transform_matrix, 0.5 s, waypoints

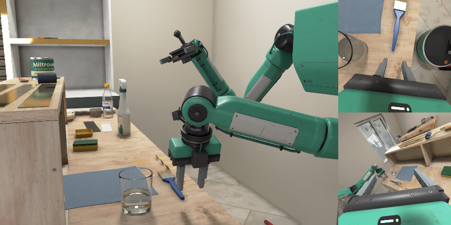R 544 -377 374, 70 69 -17, 61 -71 -35, 110. L 690 153 59, -3 -29 -96, -100 6 1, 42. Camera 957 794 351, -31 -94 -17, -95 32 -1
right matrix: 0.364 0.614 0.701 0.544 -0.142 -0.707 0.693 -0.377 0.921 -0.351 -0.170 0.374; gripper: 0.110
left matrix: -0.059 -0.998 -0.025 0.690 -0.956 0.063 -0.286 0.153 0.287 0.007 -0.958 0.059; gripper: 0.042

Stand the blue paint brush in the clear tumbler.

right matrix: 0.363 0.614 0.701 0.544 -0.141 -0.707 0.693 -0.378 0.921 -0.351 -0.170 0.373
left matrix: -0.056 -0.998 -0.009 0.695 -0.996 0.056 -0.068 0.099 0.068 0.005 -0.998 0.020
